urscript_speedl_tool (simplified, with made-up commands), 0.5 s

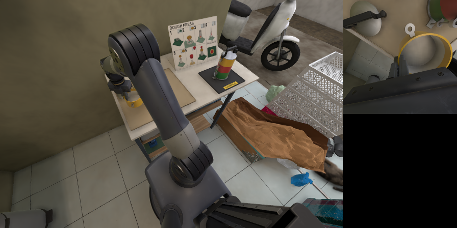R -270 591 497, 0 100 0, 99 0 -11, 2. Base. Camera 718, 0 84 54, 100 0 0

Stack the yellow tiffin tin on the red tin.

speedl(in_tool([0.025, 0.024, -0.188, -0.01, 0.00, 0.67]), a=5)
rq_move(255)
set_base([0.000, 0.000, 0.000])
